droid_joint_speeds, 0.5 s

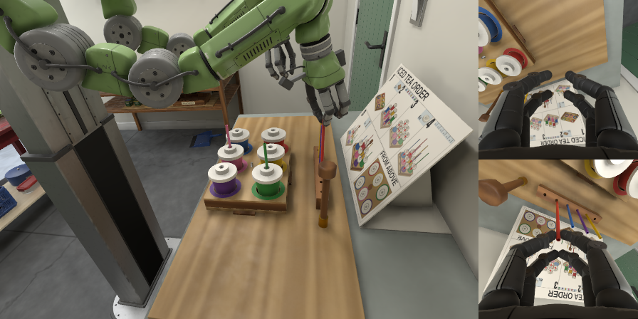R joints -18 25 31 59 139 124 39, 641 -7 243, 24 12 -96, -44 90 0, 3, tips 18 -9 147, 18 10 147, -18 7 146, -18 -6 146. L joints 22 -11 64 69 70 -145 -76, 514 317 252, 23 -12 -97, 45 89 0, 20, tips 18 18 146, 18 -18 147, -18 -18 147, -18 17 147. Torso joints 819. Base. Camera 579 -597 524, -23 80 -55, 97 20 -12

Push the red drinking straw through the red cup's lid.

[-0.37, -0.20, 0.40, 0.12, -0.47, 0.55, -0.05, 1.00, 0.000, 0.000, 0.000, 0.000, 0.000, 0.000, 0.000, 0.000, 0.000, 0.000, 0.000, 0.000, 0.00, 0.00, 0.00, 0.00, 0.00, 0.00, 0.00, 0.84, 0.000, 0.000, 0.000, 0.000, 0.000, 0.000, 0.000, 0.000, 0.000, 0.000, 0.000, 0.000, 0.000, 0.000, 0.000, 0.000]
